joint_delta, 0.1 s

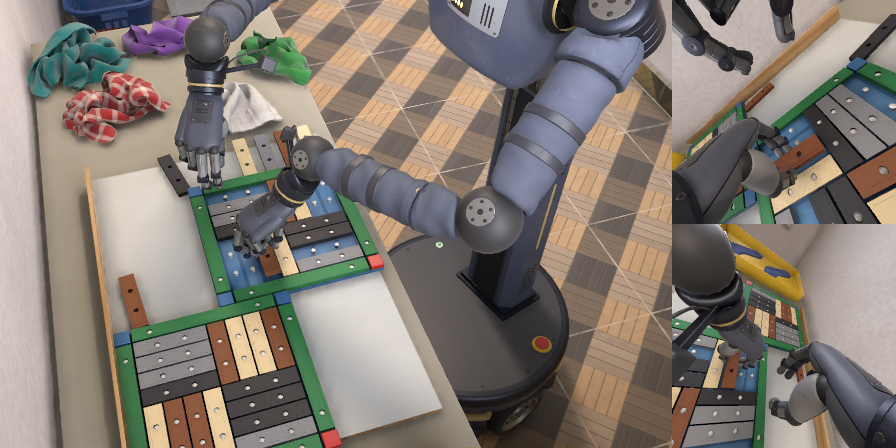R joints 44 40 -48 101 61 -66 -6, 548 -135 918, 0 0 -100, 64 77 0, 36, tips 15 21 124, 24 72 126, 6 73 125, -10 40 66, -21 39 60. L joints 52 14 -85 86 24 -66 63, 518 -45 790, -6 2 -100, -95 30 6, 22, tips 16 -29 124, 24 -66 125, 6 -66 125, -10 -43 56, -22 -42 51. Torso joints 735. Base. Camera 909 758 1810, -38 -56 -74, -83 56 0

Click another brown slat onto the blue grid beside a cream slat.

R500500500501500500501501t500500500i500500500m500501500r500500500l500500500 L500501500501500500500485t501481494i499509497m499510496r500500500l500500500 B500500500
